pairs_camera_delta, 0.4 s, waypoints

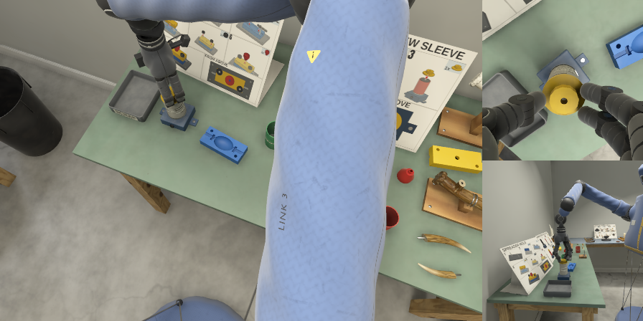R -196 -194 908, 1 40 92, 44 82 -36, 39, tips 0 -31 177, 15 30 178, -15 30 178. Base. Camera 901, -2 -40 -92

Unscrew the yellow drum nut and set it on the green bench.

position x=+2 y=+0 z=+1 rotation rx=+0.5 ry=+20.1 rz=+45.3 grip=+1 thumb thumb_x=+0 thumb_y=+0 thumb_z=+0 index index_x=+0 index_y=+0 index_z=+0 middle middle_x=+0 middle_y=+0 middle_z=+0 | base forward=+0 left=+0 turn_left=+0.0
